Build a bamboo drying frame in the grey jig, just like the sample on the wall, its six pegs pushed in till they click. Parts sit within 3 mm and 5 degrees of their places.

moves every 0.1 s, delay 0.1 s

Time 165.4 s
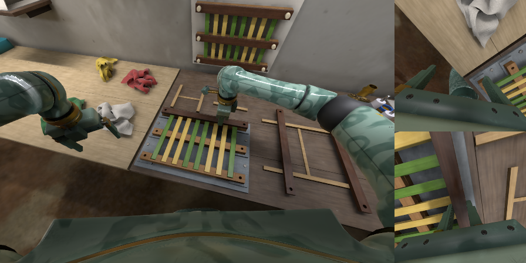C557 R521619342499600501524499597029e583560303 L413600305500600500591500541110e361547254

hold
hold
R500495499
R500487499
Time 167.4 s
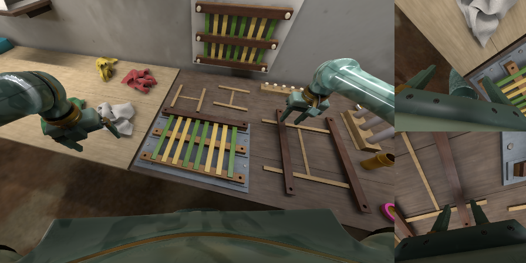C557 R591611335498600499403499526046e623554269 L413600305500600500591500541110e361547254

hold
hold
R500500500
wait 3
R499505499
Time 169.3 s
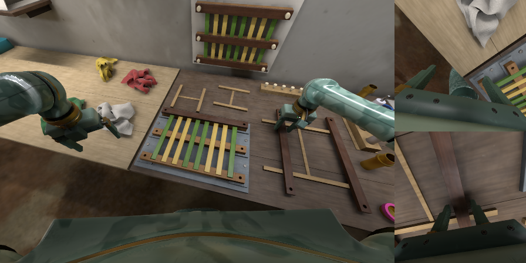C557 R592625335498600499403499524046e621560269 L413600305500600500591500541110e361547254

R500500499500500500460
R500500499500500500490
R500500499500500500490
R500500500500500500490
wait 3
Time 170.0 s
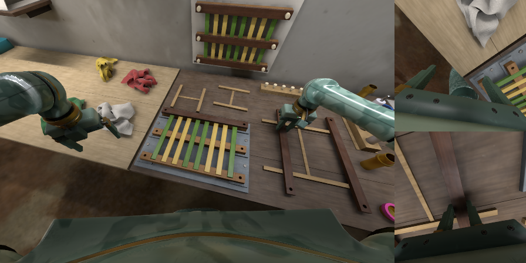C557 R592625335498600499403499524029e621560269 L413600305500600500591500541110e361547254

hold
R500491500
R498481499501501500500
R491468497500505500500
R482460494500510500500
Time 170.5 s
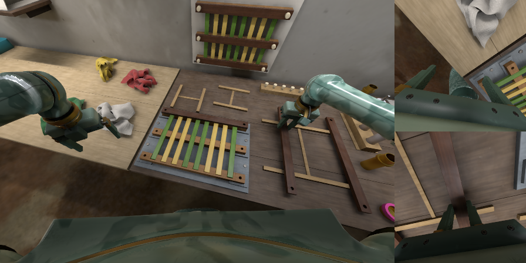C557 R591620334499600500403499526029e622558268 L413600305500600500591500541110e361547254

R469471492500518500500
R457488488499525500500
R452498487499528500500
R451498487500528500500
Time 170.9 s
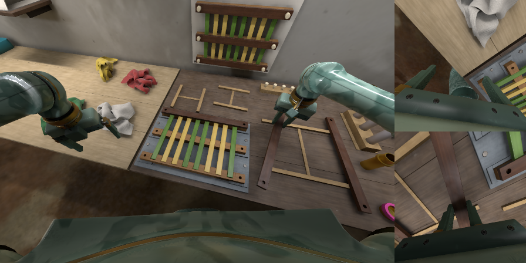C557 R576610330499600500415499553029e621555271 L413600305500600500591500541110e361547254

R451499486500528501500
R451499486500528501500
R451499486499528501500
R451499486499528501500
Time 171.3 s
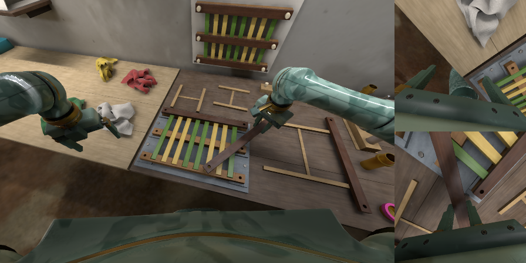C557 R555610325500600501445499584029e615557280 L413600305500600500591500541110e361547254

R451499486499529501500
R451499486500529501500
R452499487500528501500
R453498487500527501500
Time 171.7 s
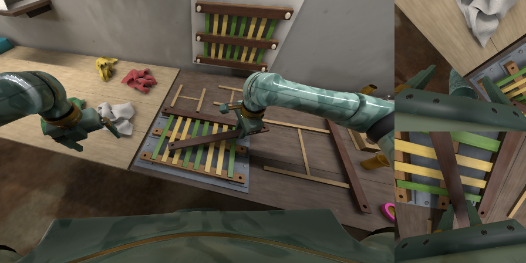C557 R534610319500600501485499599029e604557292 L413600305500600500591500541110e361547254

R459498488499524501500
R465500490499520501500
R476505493500514501500
R486510495500509501500
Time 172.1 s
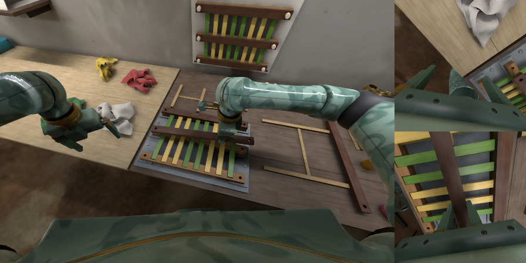C557 R517610314501600500518500598029e590556301 L413600305500600500591500541110e361547254

R494509498
R498505499
hold
hold
